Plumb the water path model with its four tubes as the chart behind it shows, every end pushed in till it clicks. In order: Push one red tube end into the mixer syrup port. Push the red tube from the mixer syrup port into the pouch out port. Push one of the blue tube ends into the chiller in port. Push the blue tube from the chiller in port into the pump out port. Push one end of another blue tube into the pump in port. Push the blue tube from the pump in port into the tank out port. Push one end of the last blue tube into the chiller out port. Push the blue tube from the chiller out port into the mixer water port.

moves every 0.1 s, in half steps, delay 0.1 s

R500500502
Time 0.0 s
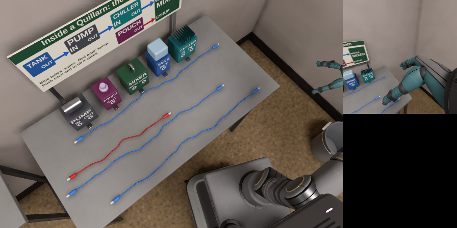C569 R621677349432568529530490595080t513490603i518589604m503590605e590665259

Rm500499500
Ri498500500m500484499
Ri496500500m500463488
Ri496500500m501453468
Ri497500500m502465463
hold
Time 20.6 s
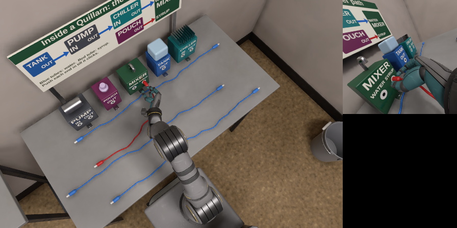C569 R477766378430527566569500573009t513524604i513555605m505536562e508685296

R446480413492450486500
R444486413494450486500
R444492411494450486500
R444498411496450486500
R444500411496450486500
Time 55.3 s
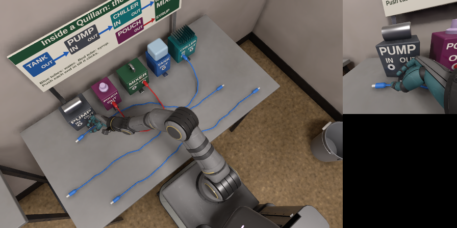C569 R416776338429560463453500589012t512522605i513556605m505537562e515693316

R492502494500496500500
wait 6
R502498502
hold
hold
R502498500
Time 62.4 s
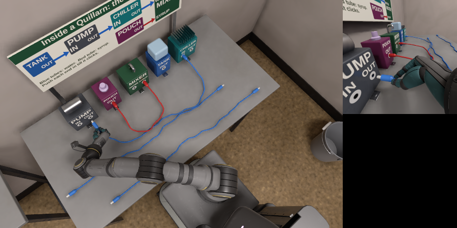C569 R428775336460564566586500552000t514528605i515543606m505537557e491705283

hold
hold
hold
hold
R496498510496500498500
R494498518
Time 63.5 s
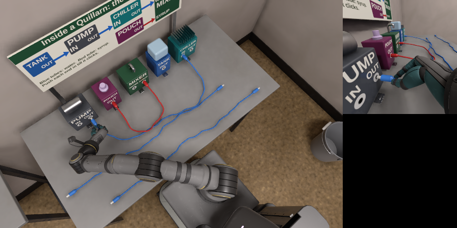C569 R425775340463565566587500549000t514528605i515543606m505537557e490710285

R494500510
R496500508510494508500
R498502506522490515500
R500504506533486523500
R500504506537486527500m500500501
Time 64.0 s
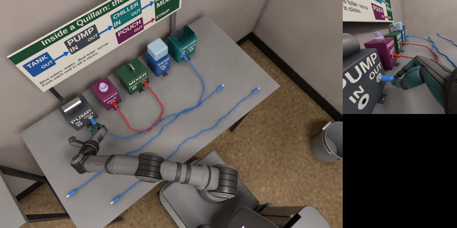C569 R424775341457557570585500552000t514528605i515543606m505537557e489710283

R500504508537486527500e495506462
R498504508537486527500
R496506508537486527500m500500501
R496506510537486527500
R494504514527490521500
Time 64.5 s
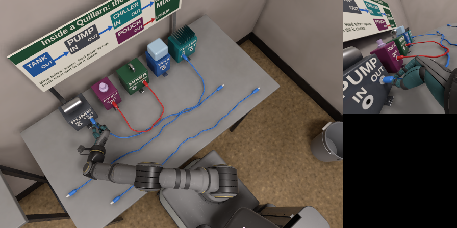C569 R424775341444532576580501559000t514528605i515543606m505537558e489712278

R492502514
R490498516
R486498518502500502500
R485498522
R485498524
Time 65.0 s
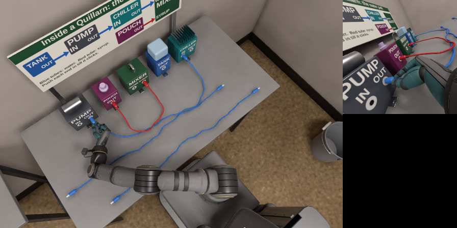C569 R423775342439521577578501562000t513529605i515543606m505537558e488715276

R483498526
R483498528
R485498522
hold
hold
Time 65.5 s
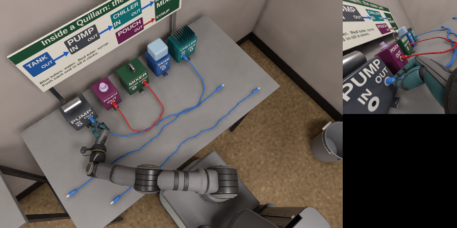C569 R422775344440521577579501562000t509530604i515543606m505537558e487717277

hold
R496498508
R502498498
R504498496
hold
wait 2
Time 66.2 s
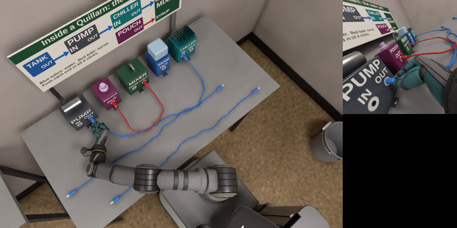C569 R423775343439521577579501562000t509530604i515543606m505537558e487716276

hold
Rt504507499i500493498
Rt504502500i500501500m500500502
Rt503496500i498509500m500500504
Rt503494500i498513500
Rt502494500i498513499m500500503
Rt501497500i499508499m500500502
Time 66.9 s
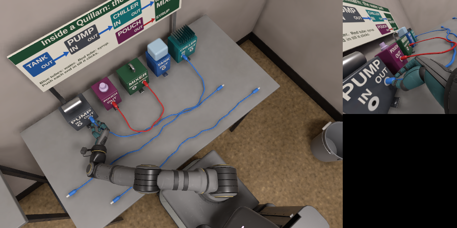C569 R423775343439521577579501562005t512526604i514551605m505537562e488715276

Ri499502500
hold
R502496502
R504488500
R506476494498498500500m499500501
R508464484498492498500m499500500
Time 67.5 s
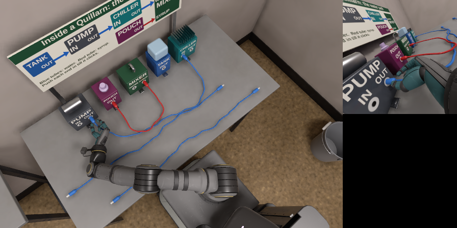C569 R423774343439521577579501562009t513524604i513555605m505537563e488715276

R509458474496484496500
R511456464496476494500m500500499
R511458456494466494500
R511464448492460492500
R511472444492454490500
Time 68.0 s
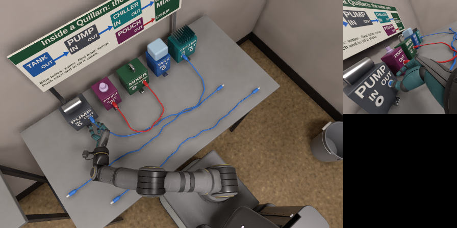C569 R424766336430525567569500573009t513524604i513555605m505537562e492703273

R508480442492452488500
R508490442494450486500
R508496440494450486500
R508500440496450486500
R506502438496450486500
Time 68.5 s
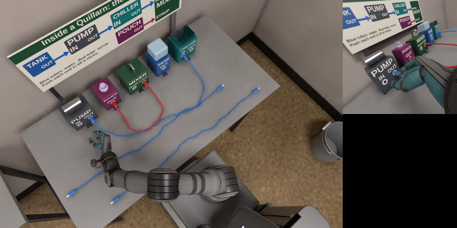C569 R425763322413535535538500593009t513524604i513555605m505537562e502687269

R506504440498450486500
R506506438498450486500
R506506440498450486500
R504506440498450484500
R505508444498450484500
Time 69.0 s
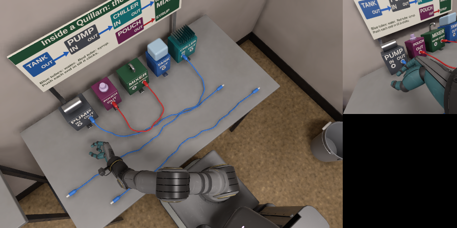C569 R426765309410543507507499600009t513524604i513555605m505537562e507682269

R503510446500450486500
R503512450502450486500
R503514452504450486500e510492514
R501516452504450486500
R503516454506450486500
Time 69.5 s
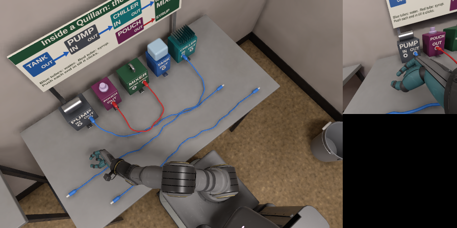C569 R426767298418552478473499596009t513524604i513555605m505537562e511678272

R501516456506452488500
R501514462506456490500
R501512468504464490500
R499508476502472492500
R500504486500482496500
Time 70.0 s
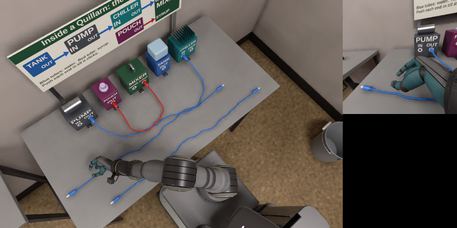C569 R426771288432560457446500584009t513524604i513555605m505537562e511678276

R500502494500490498500
hold
hold
hold
R502498502 B500501500
B500510500
